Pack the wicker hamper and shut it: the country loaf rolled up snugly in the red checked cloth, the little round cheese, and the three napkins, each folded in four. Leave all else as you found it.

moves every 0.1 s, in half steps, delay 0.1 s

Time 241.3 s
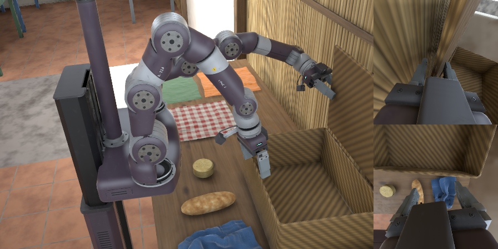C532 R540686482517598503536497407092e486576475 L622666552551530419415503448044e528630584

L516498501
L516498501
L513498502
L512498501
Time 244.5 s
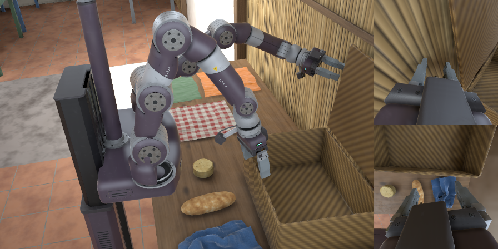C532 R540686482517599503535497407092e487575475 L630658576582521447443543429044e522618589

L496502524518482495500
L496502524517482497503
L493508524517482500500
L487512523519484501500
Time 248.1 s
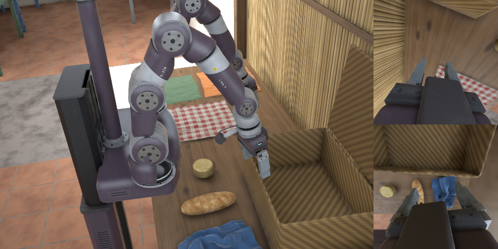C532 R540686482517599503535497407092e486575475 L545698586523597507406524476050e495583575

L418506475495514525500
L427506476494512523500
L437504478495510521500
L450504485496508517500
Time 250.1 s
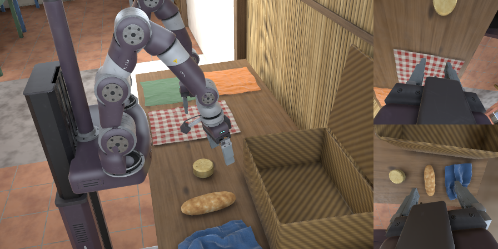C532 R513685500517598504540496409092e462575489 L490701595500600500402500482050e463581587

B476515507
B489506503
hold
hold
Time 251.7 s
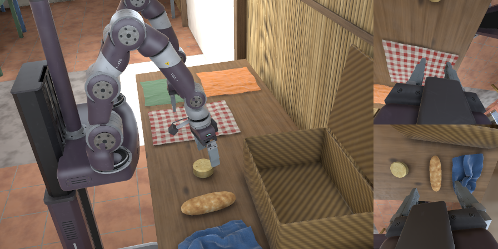C532 R505693505513599503539498408092e457578495 L480701600500600500402500481050e450581593

R492568497499510509500
R492570497499508509500
R491572496499508509500
R492572497499508509500
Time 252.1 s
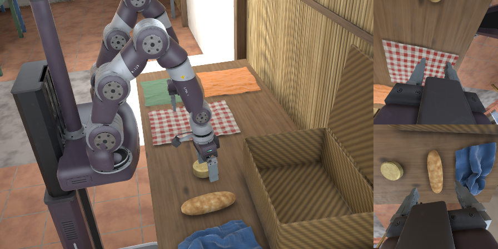C532 R503708504505600501532499405092e471585498 L480701600500600500402500481050e450581593

R494570498498508506500
R494568498499506504500
R496564499
R498562499499502502500
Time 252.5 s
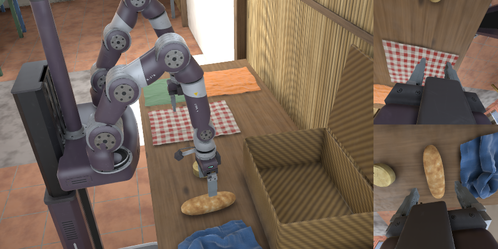C532 R502724504500600500527500404092e483597500 L480701600500600500402500481050e450581593

R498562499
R498564499
R498562499e543558508 Le500500500
R498558499e539554507
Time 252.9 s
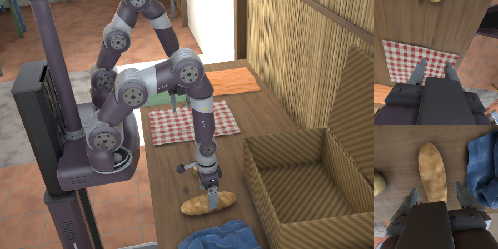C532 R502740504499600500527500404092e495613502 L480701600500600500402500481050e450581593

R498544499e527542504
R498528499
R497512501
hold
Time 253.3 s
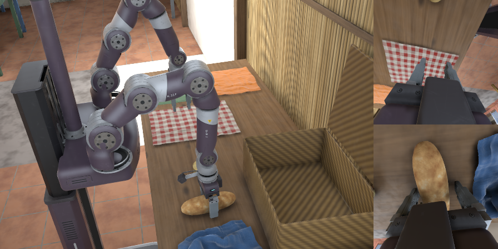C532 R502747504499600500527500404092e499620503 L480701600500600500402500481050e450581593

hold
hold
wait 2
R500498500
hold
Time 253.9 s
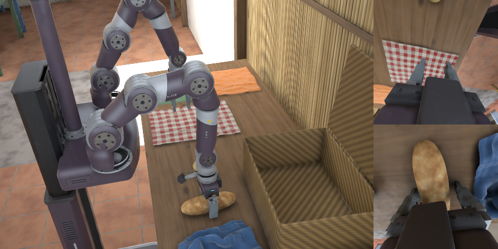C532 R502747504500600500527500404092e499620503 L480701600500600500402500481050e450581593

hold
hold
R499498502500500500497
hold
R498498499501500498497
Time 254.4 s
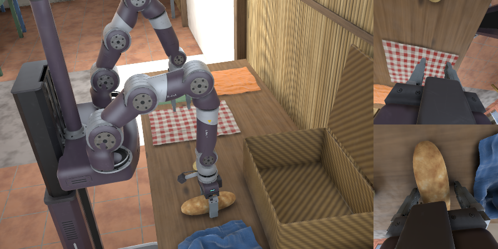C532 R502747504500600500527500404089e499619504 L480701600500600500402500481050e450581593

hold
R498500499500500500497
hold
R497498501500500500497
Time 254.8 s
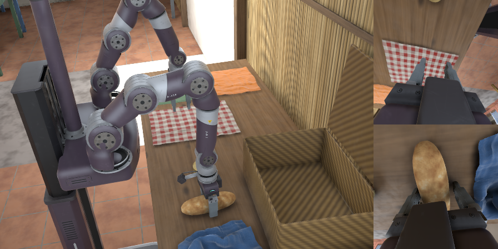C532 R502747504500600500527500404084e499620503 L480701600500600500402500481050e450581593

R497498501
R498498499500500500497
hold
R500498500500500500497
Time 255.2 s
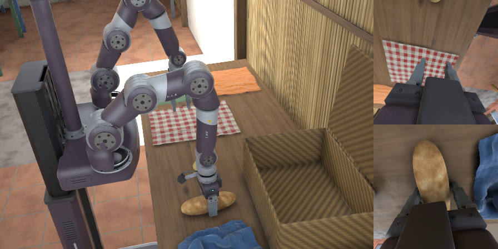C532 R502747504500600500527500404078e499620503 L480701600500600500402500481050e450581593

hold
R497500501500500500497
hold
R498498499500500500497
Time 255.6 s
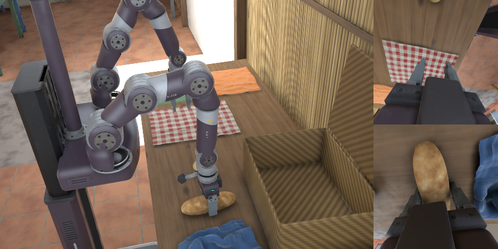C532 R502747504500600500527500404072e499620503 L480701600500600500402500481050e450581593

hold
R498498499500500500497
hold
hold
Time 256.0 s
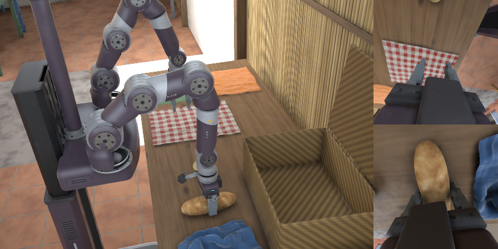C532 R502747504500600500527500404067e499620503 L480701600500600500402500481050e450581593

R497498501500500500497
hold
R498498499500500500497
hold
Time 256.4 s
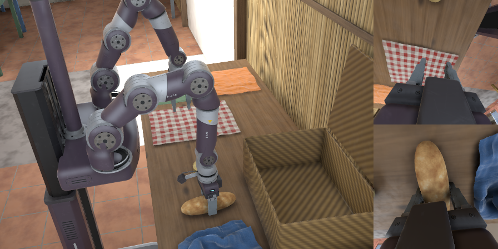C532 R502747504499600500527500404064e499620503 L480701600500600500402500481050e450581593

R500498500500500500497
hold
R498498499501500498497
hold
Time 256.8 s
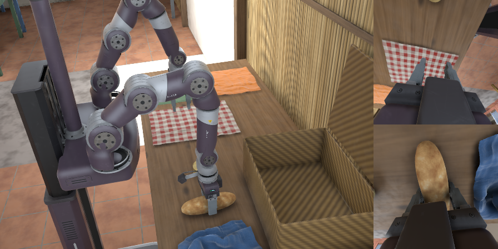C532 R502747504499600500527500404062e499620503 L480701600500600500402500481050e450581593

R497498501500500500497
hold
R498498499498500499497
hold
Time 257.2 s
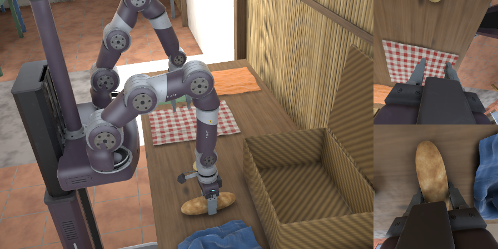C532 R502747504500600500527500404060e499620503 L480701600500600500402500481050e450581593

R500500500500500500497
hold
R497500501500500500497
hold
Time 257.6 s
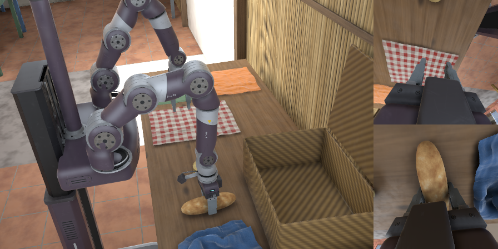C532 R502747504500600500527500404058e498620503 L480701600500600500402500481050e450581593

R497498501500500500497
R498492499500498500500
R497478501500498500497
R499458502500498500500
R498440503500496500497
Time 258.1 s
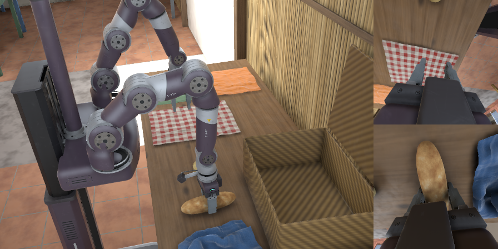C532 R502745504500600500527500404057e498618503 L480701600500600500402500481050e450581593

R498434503500494500500
R497438505500494500500
R497450508500492500497e464460499 Le500500500
R499466509500488500500
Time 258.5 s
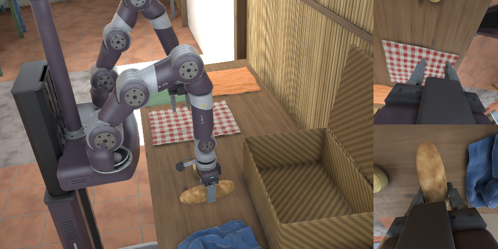C532 R502731505500600500532500405056e489604503 L480701600500600500402500481050e450581593

R498474513500484500500
R496478519500480500500
R496480527500476500497
R497482532500470500500
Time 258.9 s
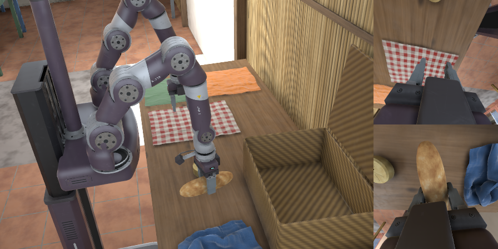C532 R502726508500600500542500409055e486601504 L480701600500600500402500481050e450581593

R495484535500466500500
R495484538500464500500
R495486538502464501500
R494488540502464501500
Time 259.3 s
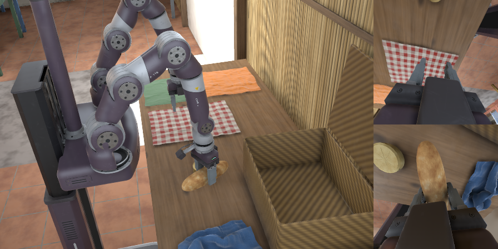C532 R501723516500600500565500424055e482598510 L480701600500600500402500481050e450581593

R494490540500464500500
R493492539500464500500
R493494539501466498500
R493496534501470498500
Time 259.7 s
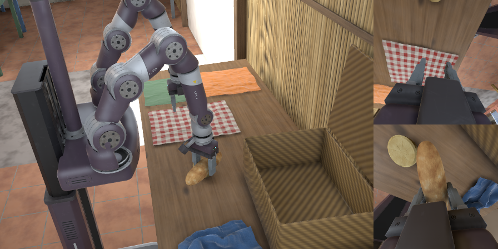C532 R500721525500600500583500445055e479597516 L480701600500600500402500481050e450581593

R493498534502470501500
R492500536502468501500
R491500538500466500500
R489500541500464500500
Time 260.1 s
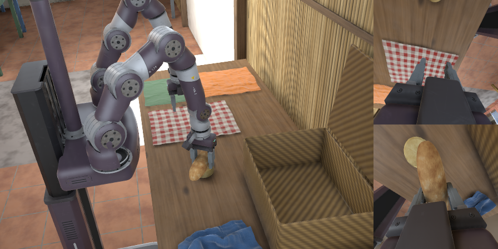C532 R499721532500600500593500463055e478598519 L480701600500600500402500481050e450581593

R489502541500464500500
R490502539501464498500
R491502538503466499500
R492502536502468501500
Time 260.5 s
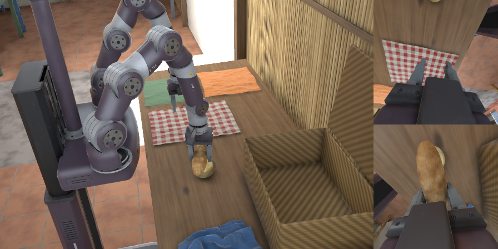C532 R497722542500600500600500493055e475600527 L480701600500600500402500481050e450581593

R494502533500472500500
R493502527500476500500
R494502520501480498500
R495500511501486498500
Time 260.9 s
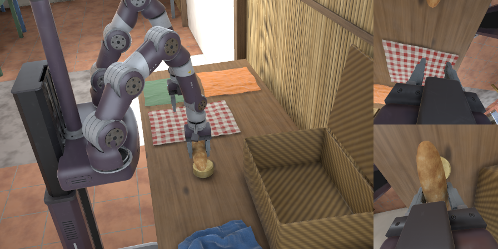C532 R496723549500600500599500513055e474602530 L480701600500600500402500481050e450581593

R497498505
R499498502502498501500
hold
hold
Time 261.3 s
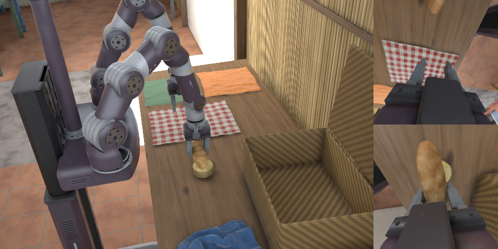C532 R495724550500600500598500518055e474602531 L480701600500600500402500481050e450581593

hold
B500502500
B500509500
B500520500
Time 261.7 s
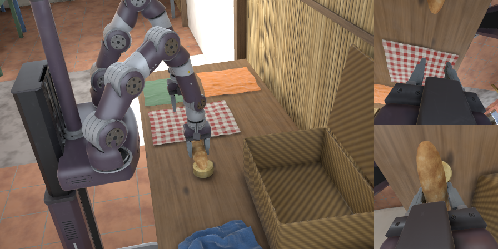C532 R495724550500600500598500518055e474602531 L480701600500600500402500481050e450581593

B500531500
B500540500
B499548500
B499555500
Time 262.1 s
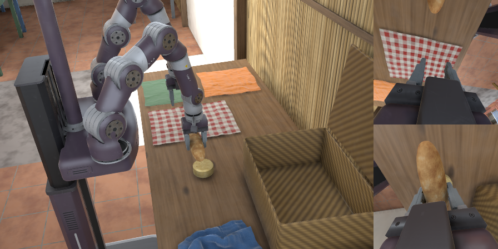C532 R492724567500600500598500518055e471602548 L477701617500600500402500480050e447581610

B499561500
B500565499
B500567499
B500567500
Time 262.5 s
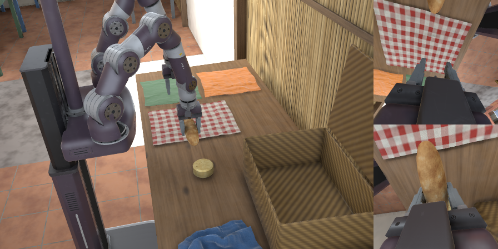C532 R487724594500600500598500517055e465602575 L471701644500600500402500481050e442581637

B499567500
B499564500
B499559500
B500553500
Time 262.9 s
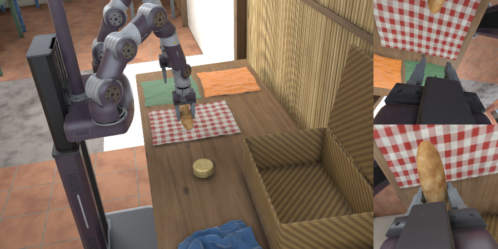C532 R482724619500600500598500517055e461602596 L466701669500600500402500481050e437581658

B500546500
B500537500
B499527500
B500518500
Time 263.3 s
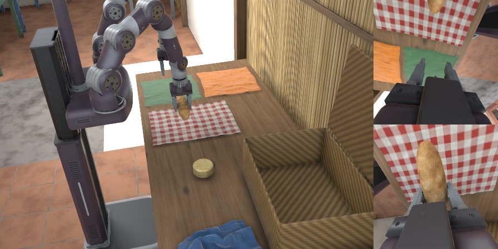C532 R478724637500600500598500518055e457602616 L463701687500600500402500481050e433581678

hold
hold
hold
hold
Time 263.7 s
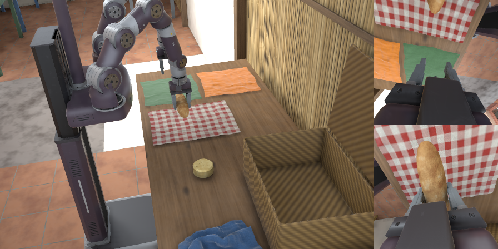C532 R478724639500600500598500517055e456602620 L463701689500600500402500481050e433581682

hold
hold
hold
hold
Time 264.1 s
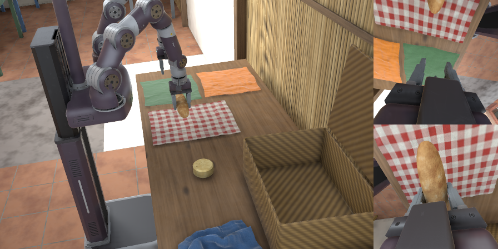C532 R478724640500600500598500517055e456602620 L462701690500600500402500481050e433581682

hold
R498502499
R496508502
R494518505
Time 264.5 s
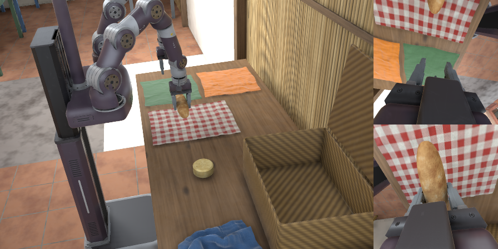C532 R477725640500600500598500517055e457603621 L462701690500600500402500481050e433581682

R494526505
R493530507
R494534508500502500500
R494536508
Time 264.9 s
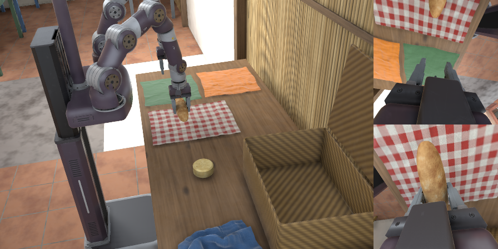C532 R476732642500600500599500517055e458609625 L462701690500600500402500481050e432581682

R493538507
R495534507
R497532505
R497530505
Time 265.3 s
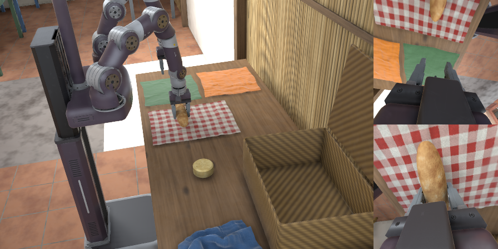C532 R476740643499600500599501517055e460616628 L462701690500600500402500481050e432581682

R498530503
R497524501
R497518501501500498527
hold
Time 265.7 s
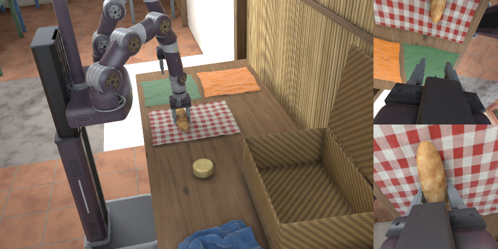C532 R475746644500600500599500517065e461621630 L462701690500600500402500481050e432581682

R498500499
hold
hold
hold
R498486499 L493506495
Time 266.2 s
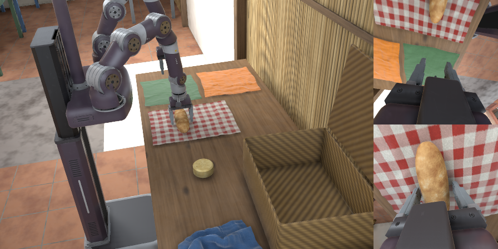C532 R475746644500600500599500517082e461621630 L462701690500600500402500481050e433581682

R498468499 L487516491500502500496
R498450499 L481530485
R498442496 L475540480500504500500
R498444496 L473542479e527526497
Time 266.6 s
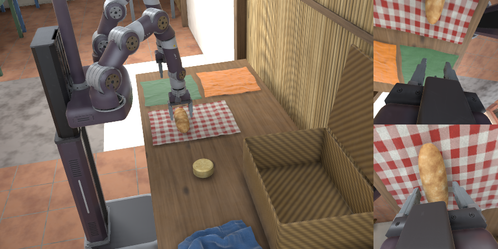C532 R475737644500600501599499517082e459613628 L459707687500600500402500482046e437584682

R498454496499500502497 L472542478
R494470491 L473540476
R488484482500500500497 L475536476
R477492467 L475534473
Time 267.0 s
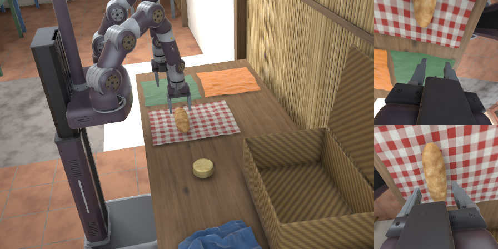C532 R474730642500600500599500517076e456607624 L454717683500600500401500483046e444590681

R467492453500500500497 L474534470
R461494441 L474534470
R458496437500500500497 L473532472
R459496443 L477532474
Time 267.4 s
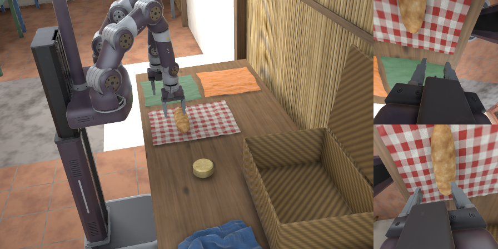C532 R468729633500600501599500517070e455604621 L449723677500600500401500483046e450596678

R462498449499500502497 L479532478
R466506454 L482532480
R466516457500500500497 L483534483
R464528461 L484534484
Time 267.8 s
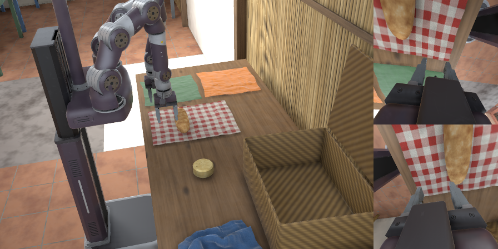C532 R459730621500600500599500517064e454603616 L445732672500600500401500483046e458606672

R464536461500500500497 L484534484
R467538463 L487532486
R473536469500500500497 L486528488
R479528478 L491518492
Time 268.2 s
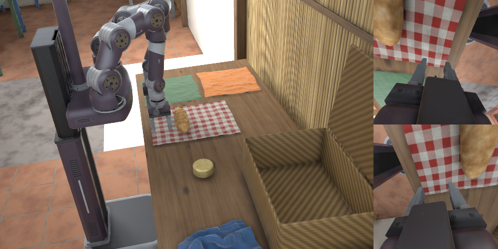C532 R453738613500600501599500517058e458611617 L442739669500600500401500483046e463616668

R484518484500500500497 L493512495
R491508492 L495506497
R497502498500500500497
Re387498417
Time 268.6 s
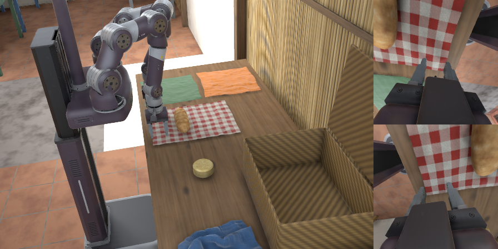C532 R451741611500600501599500517052e459614617 L441741668500600500401500483046e464618667

R497498501500500500497
Re386496416
R498498499500500500497
Re388496415
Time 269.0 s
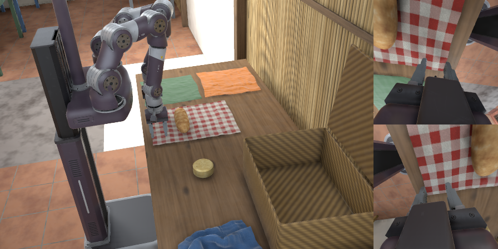C532 R451741611500600501599500517046e459614618 L441741668500600500401500483046e464618667

Re388498415
Re387498417
Re387498417 L500498500
Re387498417 Le401474507
R500500500500500500497 Le401474507
Re387498417 L498498499
Re386496416
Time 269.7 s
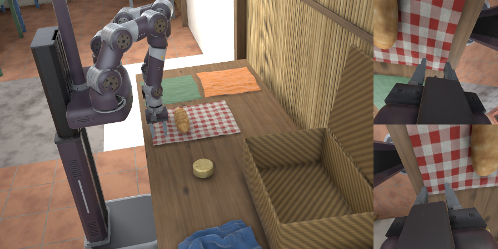C532 R451741611500600501599500517043e459614617 L442741668500600500401500483046e463618667

R497498501
Re386496416 Le401476507
Re386496416 Le401476507
Re387498414 Le401476507
Re387498414 Le401476507
Re387498414 Le401476507
Re387498414 Le401476507
Re387498414 Le401476507
Re387498414 Le401476507
Re387498414 Le401476507
Re387498414 Le401476507
Re387498414 Le401476507
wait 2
R498500499 L498502499
R498504499 L498504499
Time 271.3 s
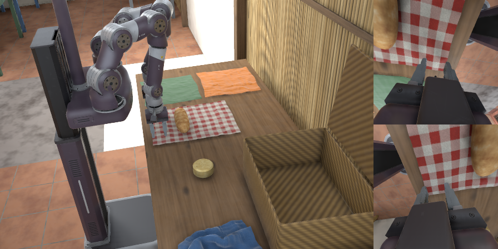C532 R451741611500600501599500517043e459614618 L442741668500600500401500483046e463618667

R498508499 L498506499
R498512499 L500510500
R498514499 L498512499
R500516500 L497514501
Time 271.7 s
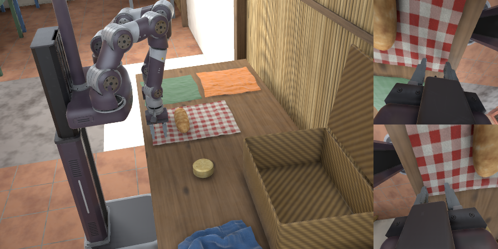C532 R451743611499600501599500517043e460616618 L442743668500600500401500483046e464620666

R498518499 L497514501
R497516501 L498514499
R497514501 L498512499
R498512499 L498512499
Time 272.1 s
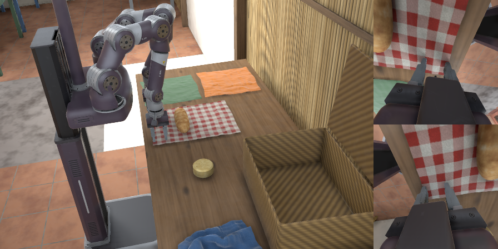C532 R451747611499600501599500517043e461621619 L442746668500600500401500483046e466624666

R500508500 L500508500
R500506500 L498504499
L498502499500502500497
Le494498498
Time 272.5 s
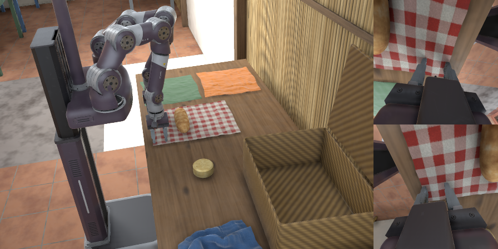C532 R451748611499600501599500517043e462622620 L442748668500600500401500483046e466626666

L497500501500500500500
hold
hold
hold
